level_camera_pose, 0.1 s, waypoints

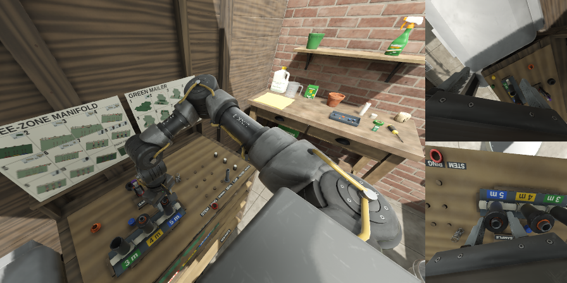R -193 559 288, 0 100 0, -44 -1 -90, 47. L -522 345 -21, 0 100 0, -7 0 100, 110. Base. Camera 691, 0 64 77, 100 0 0
R452640322500600500456499410047 L370586245500600500493500600110 B500500500

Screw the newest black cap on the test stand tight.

R452640322500600500403500476041 B500500499
